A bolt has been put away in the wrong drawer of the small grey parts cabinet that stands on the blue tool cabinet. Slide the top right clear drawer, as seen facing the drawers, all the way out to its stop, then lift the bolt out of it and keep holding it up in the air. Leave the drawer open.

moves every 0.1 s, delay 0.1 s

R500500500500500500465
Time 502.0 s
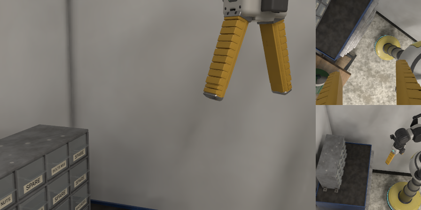C511 R535522378500600500588500548111e639425388

R493502507500498500500
R483505517500495500500
R473508528500493500500
R466509534500492500500
R464510537501491500500
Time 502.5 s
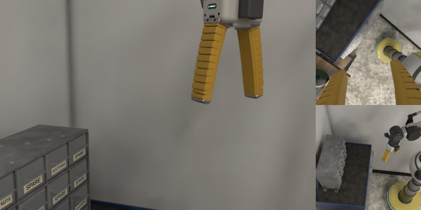C511 R526525387500600499583500555080e632424387

R463510538501490501500
R463511537501490501500
R463512538501490501500
R463512538502489501500
R463512538502489501500
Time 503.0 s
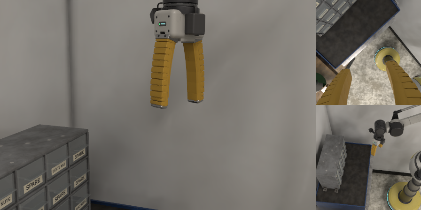C511 R507531407500600499572501570076e608425389

R464513537501490500500
R463514537501490500500
R463514537501490501500
R463514536501490501500
R464515536501490501500
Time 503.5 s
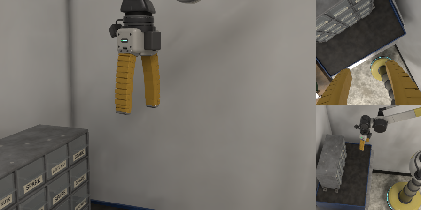C511 R487538428501600499557500582076e586432398

R464517536501490501500
R464519536500490501500
R465520535500491501500
R465522533501490501500
R466524532501490501500
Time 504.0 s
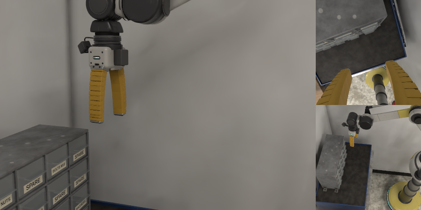C511 R468549447501600499541501591076e566446409

R467529530501491501500
R471534526501492501500
R478537518501495501500
R487536509
R493530502
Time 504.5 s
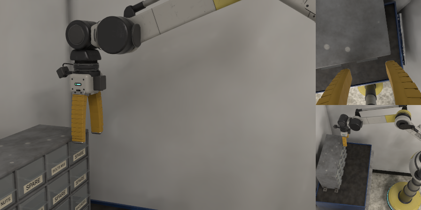C511 R453566461501600500528500596076e550468418

R497522500
R498512500
R499505500
hold
hold
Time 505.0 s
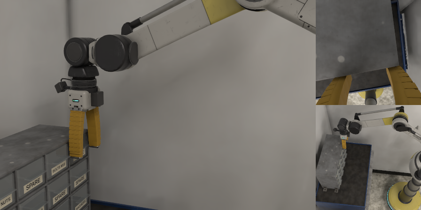C511 R452574461500600500528500596076e547474420

R500499500500499500473
hold
R500500500
hold
hold
hold
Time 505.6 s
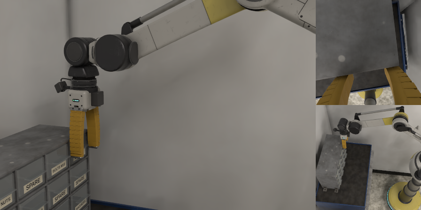C511 R452574461500600500527500596069e547474420

hold
hold
R500499501500501500494
R504499500
R509500498
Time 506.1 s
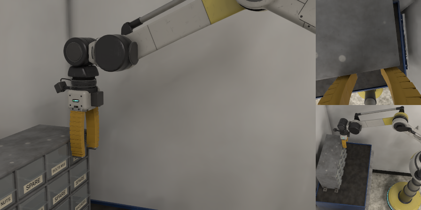C511 R452574461500600500527500596054e547474420

R517500496
R526499493
R534499491
R537499490
R537499490
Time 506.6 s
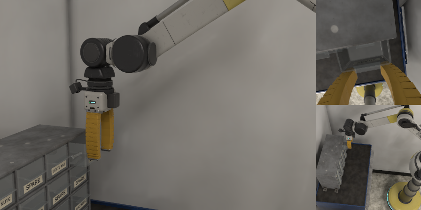C511 R464574457499600500527500596053e553464418

R536499490
R530499491
R524499493
R517499495
R511499497
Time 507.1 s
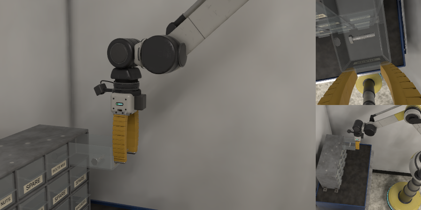C511 R480574453499600500527500596053e562453415

R506500498
hold
R503499499
hold
R503499499500500500511
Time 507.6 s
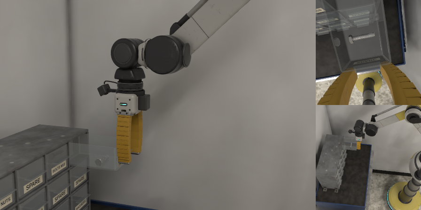C511 R482574452500600500528500596053e563451415

hold
R502498499
hold
R502497499
R501493500
R501487500
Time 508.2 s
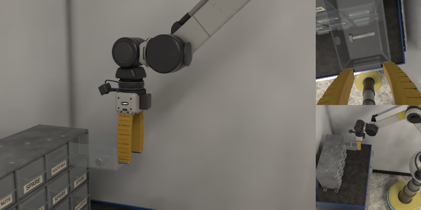C511 R483574452500600500528500596066e563451414

R503479499500504500500
R504471499500511500500
R498472501500521499500
R490480503500531499500
R482488504500537499500
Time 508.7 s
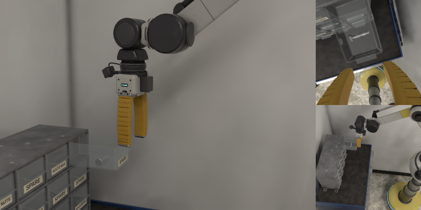C511 R483562452500600500543500590066e569446412

R479492505500538500500
R479496505501538500500
R479498506501540500500
R478501506501540500500
R478504506500539500500
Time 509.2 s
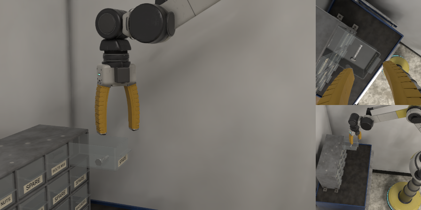C511 R473558454502600500592498540066e563450414

R480506505500537500500
R482508505501537500500
R487507503501527500500
R494503501500512500500
hold
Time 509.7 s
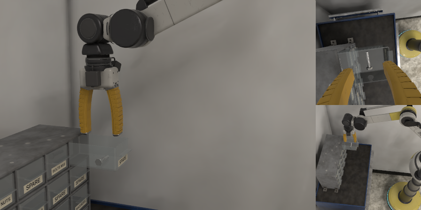C511 R463561457503600499597497475066e556459416

hold
R501502500500499501460
R502514500500500501460
R504525501500500501460
R503530501
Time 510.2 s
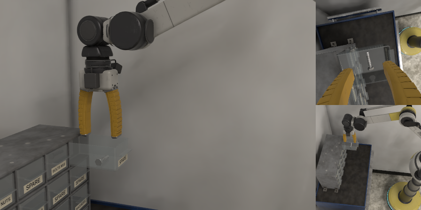C511 R463563457502600499596498472066e555460417

R502529501500500500464
R501525500
R500520500
R500514500
R500509500
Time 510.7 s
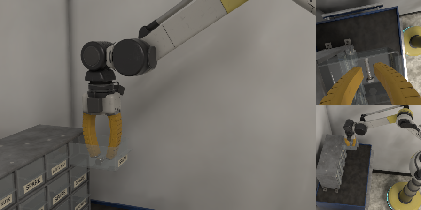C511 R464577458502600499596498472025e552465419

hold
R500502500
hold
hold
R500502500500500499490
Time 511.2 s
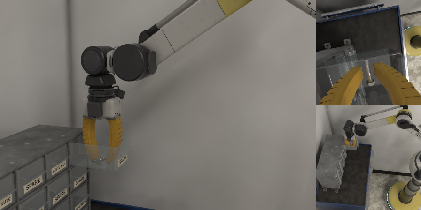C511 R464579458501600499596498472025e551466419

R500502500500500499490
R500502500500500500490
R500502500500500500485
hold
hold
